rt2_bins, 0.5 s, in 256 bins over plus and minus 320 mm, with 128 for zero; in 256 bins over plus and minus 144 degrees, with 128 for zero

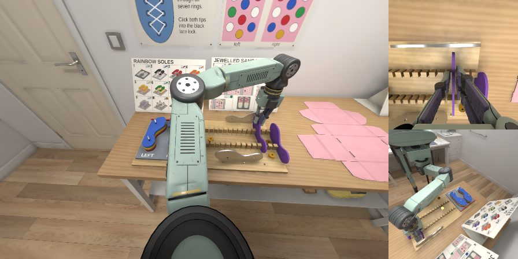R 726 -283 87, 0 0 -100, -1 -100 0, 12. Base. Head 3 45. Camera 237 4 497, 71 4 -71, 5 -100 0

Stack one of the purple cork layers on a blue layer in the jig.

0 128 128 128 128 128 128 255 128 128 128 128 128
